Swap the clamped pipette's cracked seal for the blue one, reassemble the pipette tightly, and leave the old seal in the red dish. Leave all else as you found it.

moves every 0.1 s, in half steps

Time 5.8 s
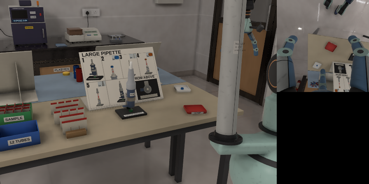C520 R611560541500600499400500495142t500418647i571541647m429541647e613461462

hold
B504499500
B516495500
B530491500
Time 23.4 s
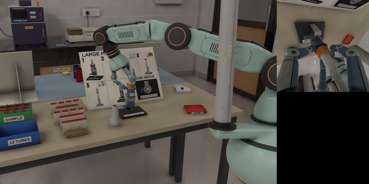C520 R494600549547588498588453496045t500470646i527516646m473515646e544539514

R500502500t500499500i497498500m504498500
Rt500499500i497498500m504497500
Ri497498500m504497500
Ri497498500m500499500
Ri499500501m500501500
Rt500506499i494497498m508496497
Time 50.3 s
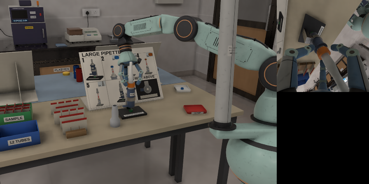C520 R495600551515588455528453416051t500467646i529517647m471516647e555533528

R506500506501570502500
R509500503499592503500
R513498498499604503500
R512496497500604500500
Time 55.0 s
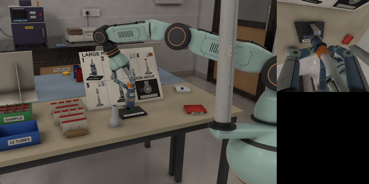C520 R494599549547588498588453496034t500475646i521512647m478513647e543539514

R499502498500480500500i488493495
R499502496500460500500
R500500493500438500500
R502500492500424500500i490492495m514493495
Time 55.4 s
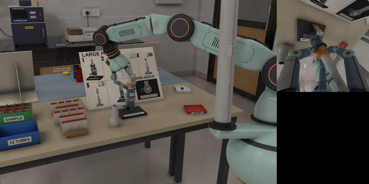C520 R494599549545589512586454522034t500475646i520513647m477512647e546528511

R504500492502420499500
R504500492502420499500
R506500494501420497500
R506500494499420498500
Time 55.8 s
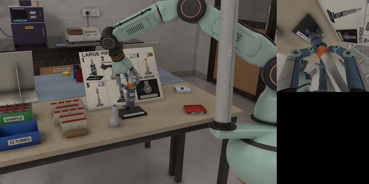C520 R494599548531588535558453567034t500475646i521513647m478512647e553510505

R507500496500418500500
R508500497500420500500
R508500497502420499500
R509500499502422499500
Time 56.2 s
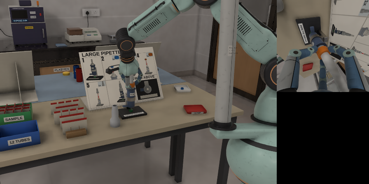C520 R495599548505588547508453588034t500475646i521513647m478512647e564497503

R510500501500420500500
R508500502500422500500i489491495m513494494
R508500502500420500500
R507498503500424500500t500506498
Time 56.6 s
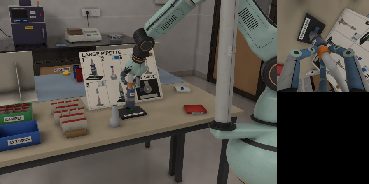C520 R496600548477588541456453577033t500477646i522513647m478513647e575488505

R505498504500430500500
R505500504500436500500t500505498
R505500504500444500500
R503498505500452500500
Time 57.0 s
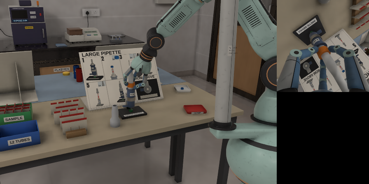C520 R497600549461588525425453547033t500477646i522513647m478513647e582486509

R503500505500458500500i488490494
R503500505500458500500
R504500507500454500500
R504500507500450500500
